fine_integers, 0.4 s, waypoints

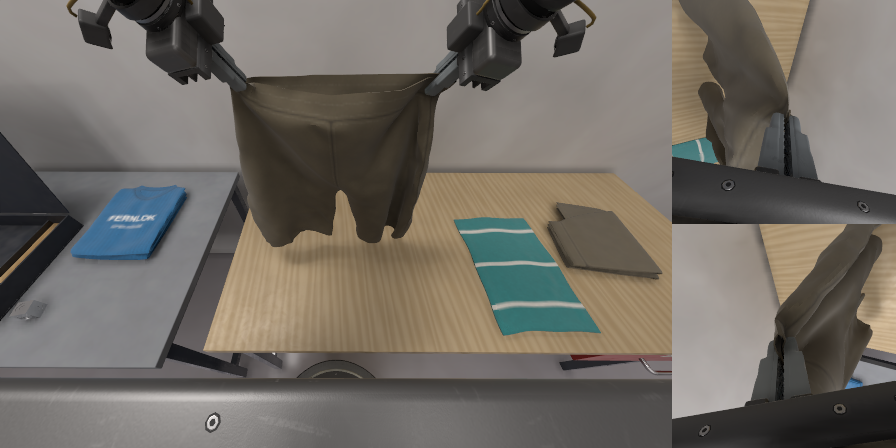R 538 -162 1347, 55 27 -79, -82 0 -57, 3. L 532 161 1356, 55 -26 -79, 82 0 57, 3. Base. Head 0 52. Camera 126 0 1497, 62 0 -79, 0 -100 0
53785,-16229,134722,-18528,16934,-3212,321,53191,16120,135634,18458,17096,3270,331,0,0,0,17,9069

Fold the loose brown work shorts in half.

53750,-16244,134778,-18507,16920,-3221,0,53159,16140,135675,18443,17106,3290,212,-2,1,3,8,9068
